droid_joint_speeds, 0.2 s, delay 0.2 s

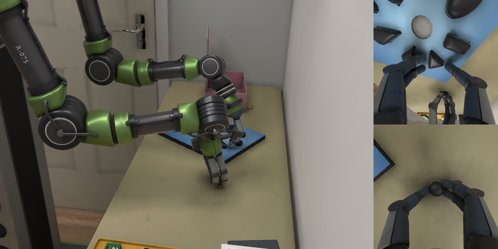R joints -16 10 86 39 -94 78, 520 -28 820, 18 4 -98, 45 -89 4, 24, tips 0 -21 145, 12 21 147, -12 21 146. L joints -3 3 97 18 -67 167, 525 143 834, -11 -16 -98, 95 -30 -6, 36, tips 0 26 145, 12 -27 146, -12 -27 147. Torso joints 664. Base. Camera 599 -1012 1487, -14 88 -46, 99 16 0

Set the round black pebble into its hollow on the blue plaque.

[-0.01, 0.00, 0.13, 0.01, -0.10, 0.09, 0.93, 0.000, 0.000, 0.000, 0.000, 0.000, 0.000, 0.000, -0.005, 0.000, 0.01, 0.01, 0.15, -0.02, -0.15, 0.04, 0.68, 0.000, 0.006, -0.002, 0.000, 0.000, 0.000, 0.000, 0.000, 0.000, 0.000, 0.000, 0.000, 0.00]
